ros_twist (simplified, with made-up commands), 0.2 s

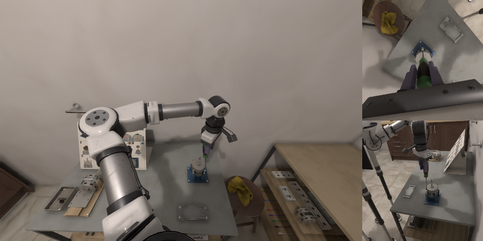R 592 -234 272, 0 0 -100, -62 79 0, 29. Base. Camera 255 -20 706, 79 -19 -58, -23 -97 0

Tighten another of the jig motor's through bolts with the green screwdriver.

twist: {linear: {x: 0.000, y: 0.000, z: -0.012}, angular: {x: -0.02, y: 0.00, z: 2.16}}
gripper: {position: 0.019}
cmd_vel: {linear: {x: 0.000, y: 0.000}, angular: {z: 0.00}}
